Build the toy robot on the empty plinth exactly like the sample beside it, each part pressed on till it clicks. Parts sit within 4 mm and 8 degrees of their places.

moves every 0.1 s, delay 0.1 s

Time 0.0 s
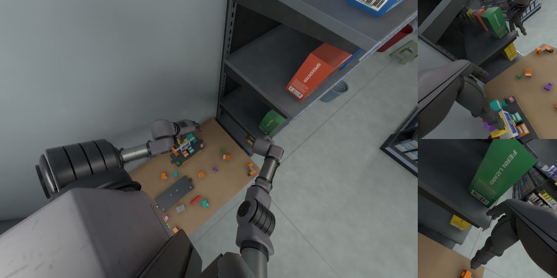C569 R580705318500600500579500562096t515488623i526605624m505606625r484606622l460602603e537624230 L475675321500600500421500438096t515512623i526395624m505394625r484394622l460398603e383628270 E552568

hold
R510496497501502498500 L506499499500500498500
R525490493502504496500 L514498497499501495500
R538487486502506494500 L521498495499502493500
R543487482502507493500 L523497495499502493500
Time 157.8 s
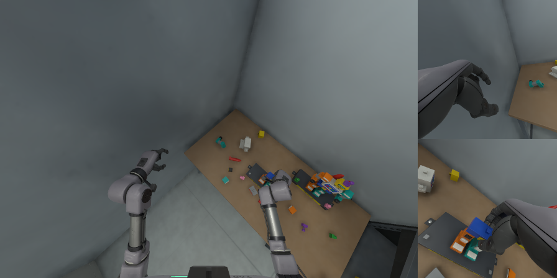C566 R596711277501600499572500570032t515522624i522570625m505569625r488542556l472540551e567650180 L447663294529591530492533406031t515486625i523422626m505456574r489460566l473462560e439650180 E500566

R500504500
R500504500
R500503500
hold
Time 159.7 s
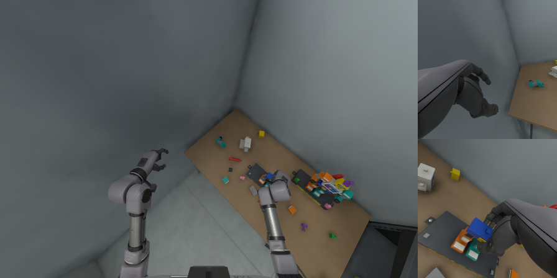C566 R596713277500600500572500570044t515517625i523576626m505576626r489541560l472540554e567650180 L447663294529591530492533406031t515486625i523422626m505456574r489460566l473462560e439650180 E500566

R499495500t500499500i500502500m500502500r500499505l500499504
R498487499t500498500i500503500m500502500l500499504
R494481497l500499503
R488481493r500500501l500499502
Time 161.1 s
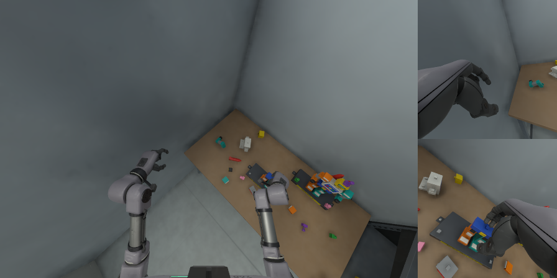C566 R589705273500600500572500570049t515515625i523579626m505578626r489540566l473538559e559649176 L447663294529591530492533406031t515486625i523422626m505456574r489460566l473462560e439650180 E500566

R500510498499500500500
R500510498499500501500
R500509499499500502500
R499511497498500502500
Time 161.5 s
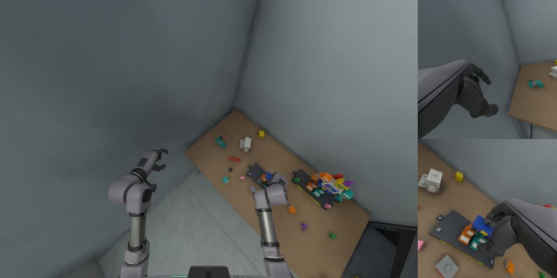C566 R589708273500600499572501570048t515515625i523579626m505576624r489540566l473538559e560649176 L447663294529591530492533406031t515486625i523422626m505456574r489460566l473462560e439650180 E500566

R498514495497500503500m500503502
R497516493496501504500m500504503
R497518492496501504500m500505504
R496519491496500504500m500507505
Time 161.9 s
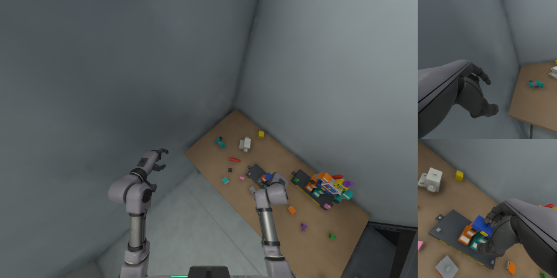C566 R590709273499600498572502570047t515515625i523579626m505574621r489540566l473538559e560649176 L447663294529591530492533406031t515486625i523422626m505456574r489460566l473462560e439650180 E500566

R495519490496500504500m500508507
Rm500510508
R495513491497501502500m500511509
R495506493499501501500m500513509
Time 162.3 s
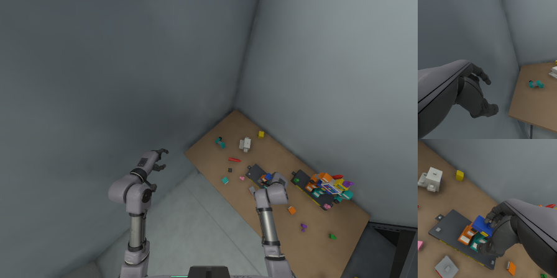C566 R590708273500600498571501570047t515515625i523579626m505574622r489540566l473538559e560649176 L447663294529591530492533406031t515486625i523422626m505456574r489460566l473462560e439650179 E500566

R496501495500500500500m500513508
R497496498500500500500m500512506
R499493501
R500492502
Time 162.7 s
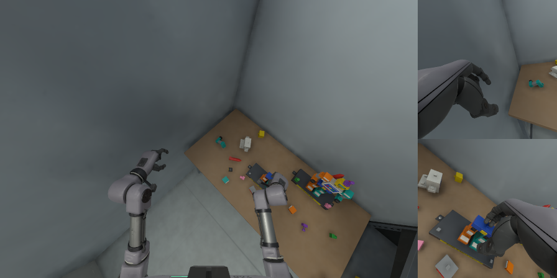C566 R589706273501600499572500570053t515515625i523579626m505586630r489540566l473538559e559649175 L447663294529591530492533406031t515486625i523422626m505456574r489460566l473462560e439650180 E500566

R500493501m500497498
Rm500493496
Rm500493496
hold
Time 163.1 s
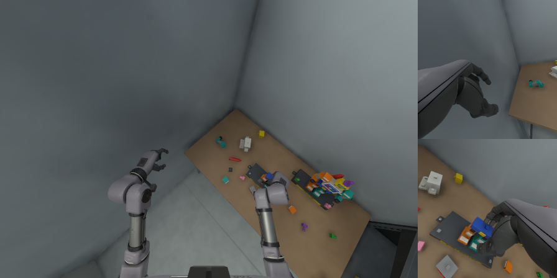C566 R589704273500600499572500570050t515515625i523579626m505582627r489540566l473538559e559649176 L447663294529591530492533406031t515486625i523422626m505456574r489460566l473462560e439650180 E500566

hold
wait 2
R496497497500488500500t500496500i500504500m500503500
R492495494500475500500t500493500i501507500m500507500
R490498491500470500500t500490500i501510500m500509500
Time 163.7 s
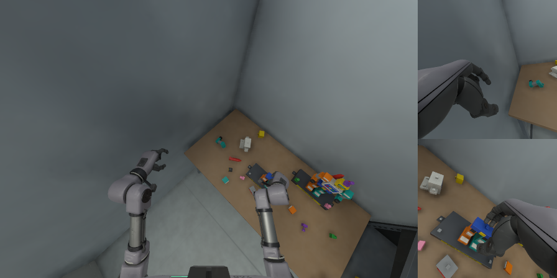C566 R588704273500600499567500574051t515514625i523580626m505580625r489540566l473538559e560649174 L447663294529591530492533406031t515486625i523422626m505456574r489460566l473462560e439650180 E500566

R489504492501469501500m500507500
R489509493501470501500
R490513492500469501500i500501500
R490518492500470501500
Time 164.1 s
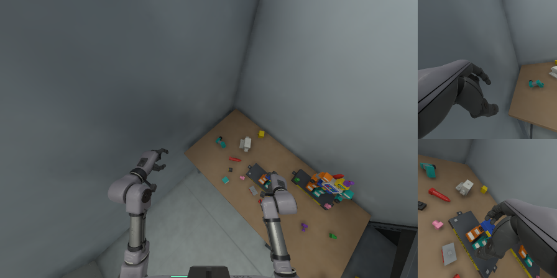C566 R583705269501600500525500597070t514504625i524589626m505589625r489540566l473538559e569644166 L447663294529591529492533406031t515486625i523422626m505456574r489460566l473462560e439650180 E500566

R490523492500470501500
R489528492500470501500
R489532492500470501500
R491535493501473501500
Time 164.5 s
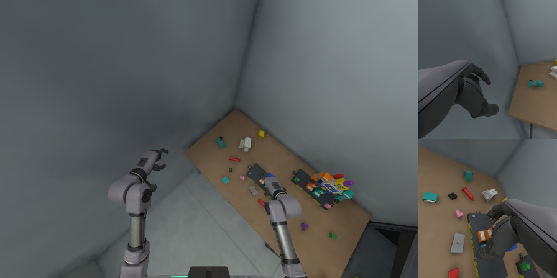C566 R578715266501600500481500598070t514504625i524589626m505589625r489540566l473538559e576643167 L447663294529591530492533406031t515486625i523422626m505456574r489460566l473462560e439650180 E500566

R493537494500478500500
R496531497500487500500
R497521499500494501500
R499510499
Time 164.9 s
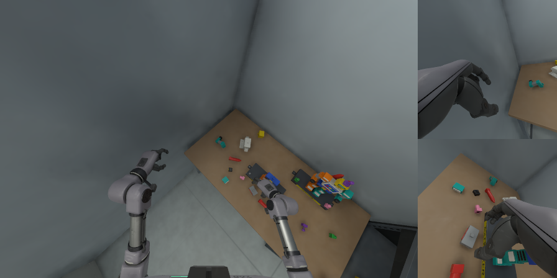C566 R576729264500600500456500590070t514504625i524589626m505589625r489540566l473538559e577645172 L447663294529591530492533406031t515486625i523422626m505456574r489460566l473462560e439650180 E500566

hold
hold
hold
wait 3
R496513498
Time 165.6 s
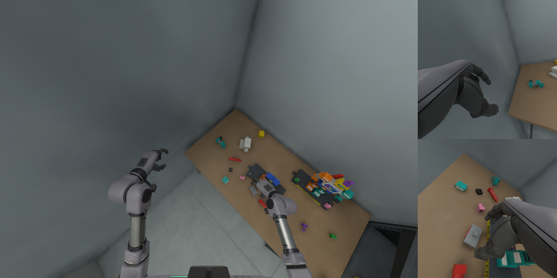C566 R576730264500600500456500590070t514504625i524589626m505589625r489540566l473538559e577645172 L447663294529591530492533406031t515486625i523422626m505456574r489460566l473462560e439650180 E500566

R492525496i500499500m500498500
R492527496t501504500i500496500m500495500
R496520498
R500511499i500496500m500495500
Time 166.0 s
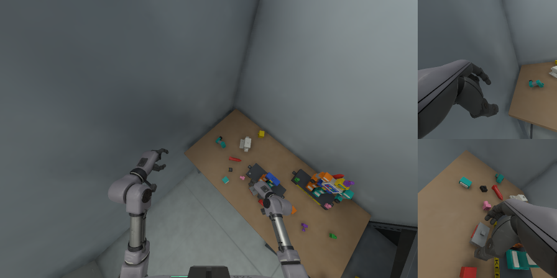C566 R573739262500600500456500590066t515506625i524587626m505586625r489540566l473538559e573647175 L447663294529591530492533406031t515486625i523422626m505456574r489460566l473462560e439650180 E500566

R500504500t500503500i500496500m500495500
Rt500504500i500496500m500495500
Ri500496500m500495500
Rt500504500i500495500m500495500
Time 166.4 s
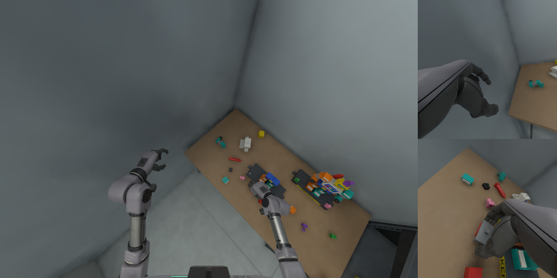C566 R573741262500600500456500590057t515509625i524583626m505581625r489540566l473538559e572648176 L447663294529591530492533406031t515486625i523422626m505456574r489460566l473462560e439650180 E500566

Rt500504500i500495500m500495500
Rt500499500i500495500m500499500
Ri499494500
Rt500504499i500499499m500498499
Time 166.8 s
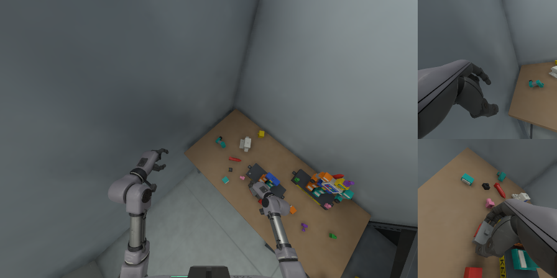C566 R573741262500600500456500590052t515510625i523577626m505577626r489540566l473538559e572648176 L447663294529591530492533406031t515486625i523422626m505456574r489460566l473462560e439650180 E500566

R500498500t500512499i500498499m500495499r500501498l500500498
R500488500t501517498i500496499m500493498r500500497
R502476501500499499500i499493499m500492498r500500497l500500497
R506463504500497499500t501515498i499492499m500491498r500500497
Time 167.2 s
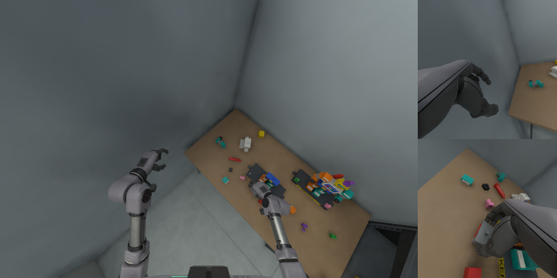C566 R573739262500600500456500590050t515512624i523577625m505577625r489540564l473538558e573647175 L447663294529591530492533406031t515486625i523422626m505456574r489460566l473462560e439650180 E500566

R511454507500496500500r500500497l500500498
R517449511500494501500r500500497l500500498
R521451513500492500500r500501497l500500498
R524454516500491500500
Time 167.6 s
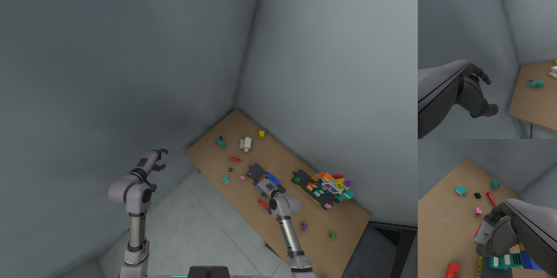C566 R579719266500600500449500586049t515512624i523577625m505576625r489540560l473538555e588641171 L447663294529591529492533406031t515486625i523422626m505456574r489460566l473462560e439650180 E500566

R526457518500490500500r500501498l500501498
R531463520499488501500
R533471522499487501500r500501498l500501498
R526490518500491500500
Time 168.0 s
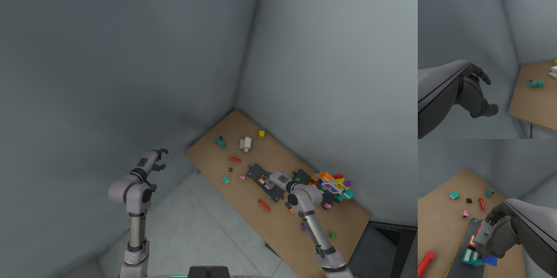C566 R588704272500600500438500579049t515512624i523577625m505576625r488541557l473538553e606633176 L447663294529591530492533406031t515486625i523422626m505456574r489460566l473462560e439650180 E500566

R514508510500495500500
R504515503r500501499l500501499
R502511501
R501506500
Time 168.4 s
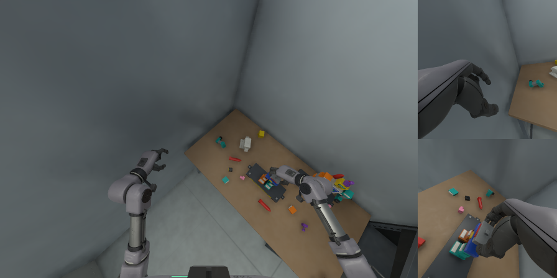C566 R596703277500600500431500573049t515512624i523577625m505576625r488542556l472539552e612630184 L447663294529591530492533406031t515486625i523422626m505456574r489460566l473462560e439650180 E500566

hold
hold
hold
hold
hold
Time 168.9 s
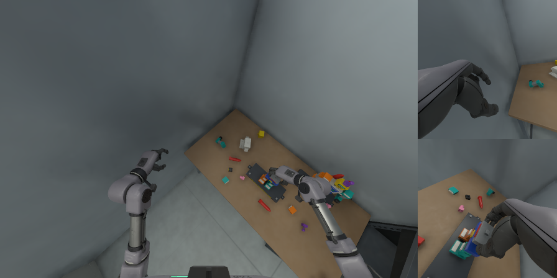C566 R596705277500600500431500573049t515512624i523577625m505576625r488543555l472540551e611631184 L447663294529591530492533406031t515486625i523422626m505456574r489460566l473462560e439650180 E500566

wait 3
R500502501501498500500
R500504502502497500500
R501505502
R500504501
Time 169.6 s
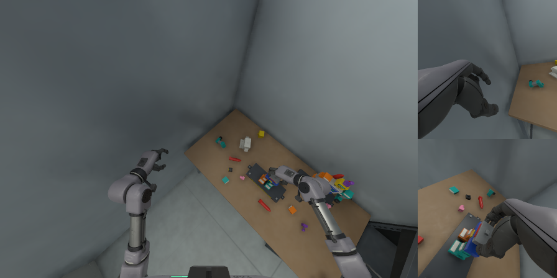C566 R596706278500600502429499571049t515512624i523577625m505576625r488543555l472540551e610632185 L447663294529591530492533406031t515486625i523422626m505456574r489460566l473462560e439650180 E500566

R500503500
R500503500t502516499m500491498l500501500
R501504500
R500504500
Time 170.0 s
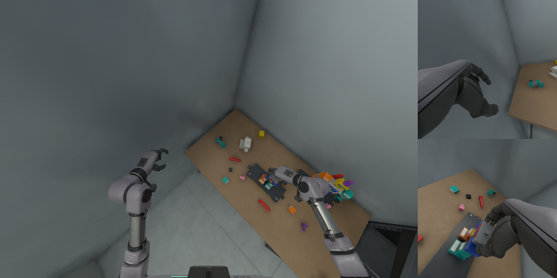C566 R596707278500600502430499571049t515512624i523576625m505576625r488543555l472540551e609633185 L447663294529591530492533406031t515486625i523422626m505456574r489460566l473462560e439650180 E500566

R500503500
R500502500
hold
hold
